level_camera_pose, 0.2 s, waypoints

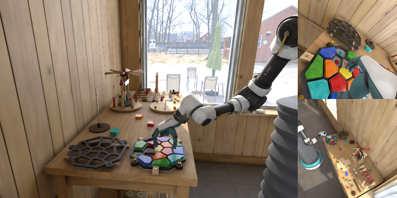R 72 438 739, 0 100 -1, -95 0 30, 65, tips 15 6 125, 24 86 126, 6 85 125, -10 41 58, -22 41 53. Base. Camera 489, 0 29 96, 100 0 0
R518609435500600499405500530065t500500500i500500500m500500500r500500500l500500500 B500500500

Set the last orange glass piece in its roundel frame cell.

R499607461500600500401500514068t500499500i500502500m500504500r500500506l500499505
